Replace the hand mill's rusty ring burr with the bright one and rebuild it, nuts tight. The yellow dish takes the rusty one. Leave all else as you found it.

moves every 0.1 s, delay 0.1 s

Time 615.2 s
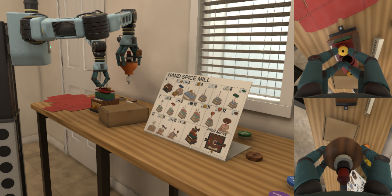C512 R478526574500600500575500566076t519455631i519547631m481547631r481455631e451486504 L434563631505600493580500560018t518517630i519483631m481494627r481506627e387475689

Ri505456491m505457491r505541491 L504498510500420500500
Ri505456491m505457491r505541491 L501497511501422500500
Ri505456491m505457491r505541491 L499496511501424500500
Ri505456491m505457491r505541491 L498496509501441499500
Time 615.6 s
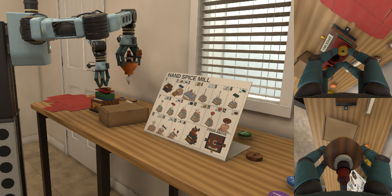C512 R478526574500600500575500566076t519455631i519547631m481547631r481455631e451486504 L435562635508600499506500600018t518517630i519483631m481494627r481506627e387473688

Ri505456491m505457491r505541491 L498497505500464499500
Ri505456491m505457491r505541491
Ri505456491m505457491r505541491 L498499500500495500500
Rt499529497i505456491m505457491r505541491 Le502497498
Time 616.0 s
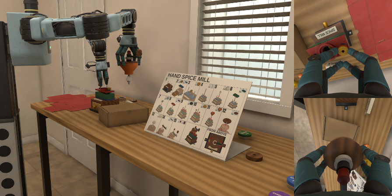C512 R478526574500600500575500566076t519455631i519547631m481547631r481455631e451486504 L435561637508600503465500594018t518517630i519483631m481494627r481506627e387473688

Ri505456491m505457491r505541491
Ri505456491m505457491r505541491 L499499500
Ri505456491m505457491r505541491
Ri505456491m505457491r505541491 L499497500
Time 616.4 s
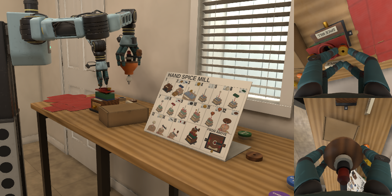C512 R478526574500600500575500566076t518455631i519547631m481547631r481455631e451486504 L435561637508600503465500594018t518517630i519483631m481494627r481506627e387472688

Ri505456491m505457491r505541491 L498492500
Ri505456491m505457491r505541491 L496487497500505500500
Ri505456491m505457491r505541491 L489485490501517501500
Ri505456491m505457491r505541491 L480487483502531503500
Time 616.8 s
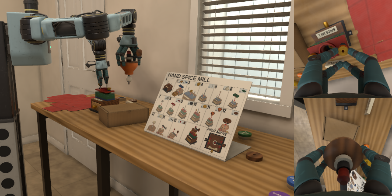C512 R478526574500600500575500566076t518455631i519547631m481547631r481455631e451486504 L435559636508600503467500594018t518517630i519483631m481494627r481506627e386471688

Ri505456491m505457491r505541491 L471492475502546504500
Ri505456491m505457491r505540491 L466497470502556505500e507496494
Ri505456491m505457491r505540491 L464502468501562505500e510497492
Ri505456491m505457491r505541491 L464508468501564505500e514501490
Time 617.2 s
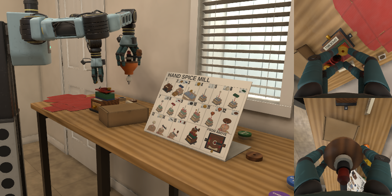C512 R478526574500600500575500566076t518455631i519547631m481547631r481455631e451486504 L426556629505600502515497599018t518517630i519483631m481494627r481506627e387470686

Ri505456491m505457491r505540491 L465514470501565504500e517504488
Ri505456491m505457491r505540491 L468521473500565504500e519509487
Ri505456491m505457491r505540491 L471528475499565504500e521513486
Ri505456491m505457491r505540491 L473533477498565504500e523517482
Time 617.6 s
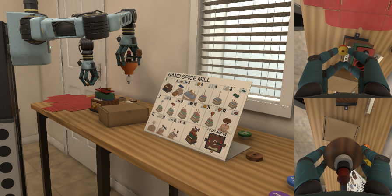C512 R478526574500600500575500566076t518455631i519547631m481547631r481455631e451486504 L416561620501600501576498564018t518517630i519483631m481494627r481506627e393472682

Ri505456491m505457491r505540491 L474537478498565504500e524518482
Ri505456491m505457491r505540491 L475539479497565503500e524520479
Ri505456491m505457491r505540491 L475541479497565503500i499521491e525521476
Ri505456491m505457491r505540491 L476541480496564502500e524521472
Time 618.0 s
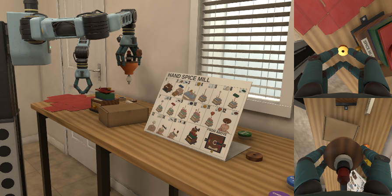C512 R478526574500600500575500566076t518455631i519547631m481547631r481455631e451486504 L408573613497600500600503498018t518517630i519483631m481494627r481506627e401478675

Ri504456491m505457491r505540491 L476541480495564502500
Ri504456491m504457491r505540491 L477540481495562502500
Ri504456491m504457491r505540491 L479538483495554501500
Ri504456491m504457491r505540491e500500501 L483534486496542501500e511527481
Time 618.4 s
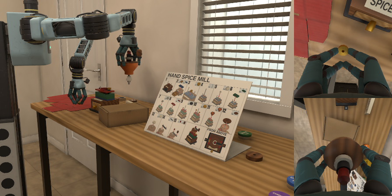C512 R478526574500600500575500566076t518455631i519547631m481547631r481455631e451486504 L401587606493600498575504434018t518517630i519483631m481494627r481506627e408485666

Ri504456491m504457491r504540491 L489528492497526500500e504528491
Ri504456491m504457491r504540491 L494520496e500523499
Ri504456491m504457491r504540491 L497511500499505500500e498514502
Ri504456491m504457491r504540491
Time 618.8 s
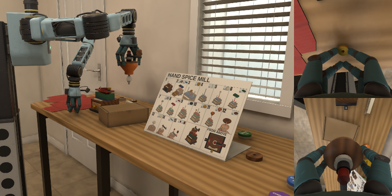C512 R478526574500600500575500566076t518455631i519547631m481547631r481455631e451485504 L398596603492600498553502415018t518517630i519483631m481494627r481506627e409493663

Ri504456491m504457491r504540491
Ri504456491m504457491r504540491
Ri504456491m504457491r504540491
Ri504456491m504457491r504540491 L498500500t501489496i499519492m500506497
Ri504456491m504457491r504540491 Lt500495499i500509497m500503499r500497499
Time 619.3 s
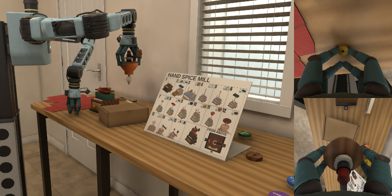C512 R478526574500600500575500566076t518455631i519547631m481547631r481455631e451485504 L398596604492600497552502415018t518517630i519483631m481494627r481506627e409493664

Ri504456491m504457491r504540491 Lt500501500i500499500m500499500r500501500e498504503
Ri504456491m504457491r504540491 L499499500t499503500i500497500m500497500r500503500
Ri504456491m504457491r504540491 Lt500504500i500495500m500495500r500505500
Ri504456491m504457491r504540491 Lt500507500i500494500m500488502r500511502
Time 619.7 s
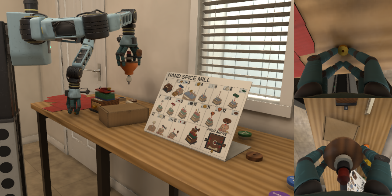C512 R478526574500600500575500566076t518455631i519547631m481547631r481455631e451485504 L397596603492600497552502415023t518520631i519480631m481492627r481508627e409494664

Ri504456491m504457491r504540491 Lt500505500m500487503r500512503
Ri504456491m504457491r504540491 Lt500502500i500497500m500488503r500512503
Ri504456491m504457491r504540491 Li500499500m500492502
Ri504456491m504457491r504540491 Lm500495502r500505502e497505505
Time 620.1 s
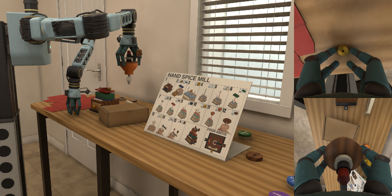C512 R478526574500600500575500566076t518455631i519547631m481547631r481455631e451485504 L397596603492600497552502415033t518525631i519475631m481480630r481520630e409494664

Ri504456491m504457491r504540491 Lm500497501r500503501
Ri504456491m504457491r504540491 L498494500
Ri504456491m504457491r504540491 L499487500m500499500
Ri504456491m504457491r504540491 L503477502500509499500m500499500r500501500
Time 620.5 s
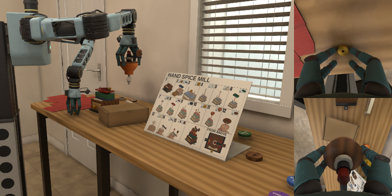C512 R478526574500600500575500566076t518455631i519547631m481547631r481455631e451485504 L397595603492600497552502415032t518524631i519475631m481476631r481524631e408494666

Ri504456491m504457491r504540491 L510468504499522498500
Ri504456491m504457491r504540491 L519462507499538497500
Ri504456491m504457491r504540491 L526459509498552497500
Ri504456491m504457491r504540491 L531458512499561497500
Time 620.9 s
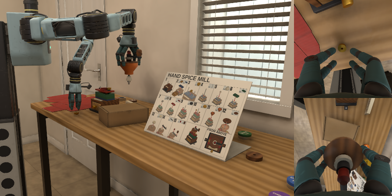C512 R478526574500600500575500566076t518455631i519547631m481547631r481455631e451485504 L402586605493600498529500404032t518524631i519475631m481476631r481524631e407483667

Ri504456491m504457491r504540491 L533457512499565497500
Ri504456491m504457491r504540491 L533457513499567497500
Ri504456491m504457491r504540491 L533457512500568497500
Ri504456491m504457491r504540491 L534459513500568497500
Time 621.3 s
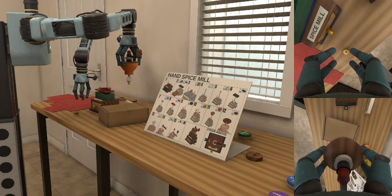C512 R478526574500600500575500566076t518455631i519547631m481547631r481455631e451485504 L412572609496600500460499408032t518524631i519475631m481476631r481524631e403472670

Ri504456491m504457491r504540491 L536461513501568498500
Ri504456491m504457491r504540491 L538466514502568498500
Ri504456491m504457491r504540491 L541471515502568499500
Ri504456491m504457491r504540491 L543478516503569499500e497498503
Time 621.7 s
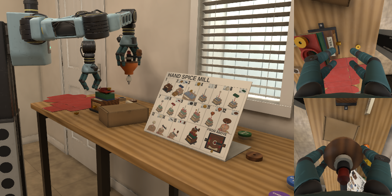C512 R478526574500600500575500566076t518455631i519547631m481547631r481455631e451485504 L425560613500600503409501459032t518524631i519475631m481476631r481524631e399467673

Ri504456491m504457491r504540491 L546484517503568500500e501502500
Ri504456491m504457491r504540491 L547489517504566500500
Ri504456491m504457491r504540491 L545492516504562500500
Ri504456491m504457491r504540491 L537495514504551499500
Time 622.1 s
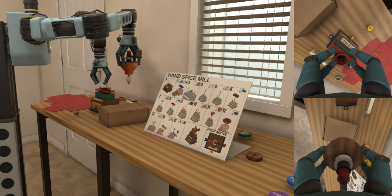C512 R478526574500600500575500566076t518455631i519547631m481547631r481455631e451485504 L440555618503600505405501531032t518524631i519475631m481476631r481524631e400468673

Ri504456491m504457491r504540491 L527497511503538499500
Ri504456491m504457491r504540491 L516498506502524499500
Ri504456491m504457491r504540491
Ri504456491m504457491r504540491
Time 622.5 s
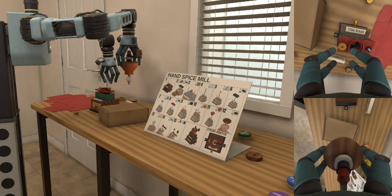C512 R478526574500600500575500566076t518455631i519547631m481547631r481455631e451485504 L449554621505600506426500567032t518524631i519475631m481476631r481524631e401470673

Ri504456491m504457491r504540491
Ri504456491m504457491r504540491
Ri504456491m504457491r504540491
Ri504456491m504457491r504540491 L498501501i500502500m500502500r500498500
Ri504456491m504457491r504540491 L498505501t501496499i500508498m500508498r500492498
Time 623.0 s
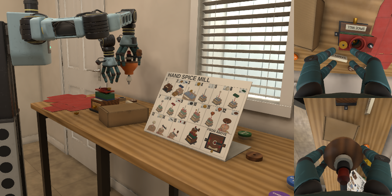C512 R478526574500600500575500566076t518455631i519547631m481547631r481455631e451485504 L449554621506600506427500569032t518524631i519475631m481476631r481524631e401470673

Ri504456491m504457491r504540491 L498510501t501499500i500502500m500502500r500498500
Ri504456491m504457491r504540491 L499517501m500499500r500501500
Ri504456491m504457491r504540491 L499521501t500501501i500497501m500497501r500503501
Ri504456491m504457491r504540491 L499520501
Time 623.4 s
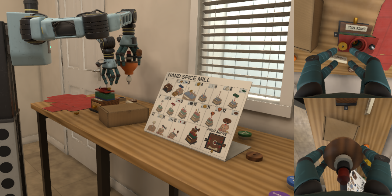C512 R478526574500600500575500566076t518455631i519547631m481547631r481455631e451485504 L449559621506600506427500569028t519523631i519478631m481478631r481522631e402473672

Ri504456491m504457491r504540491 L498516500
Ri504456491m504457491r504540491 L498509500
Ri504456491m504457491r504540491
Ri504456491m504457491r504540491
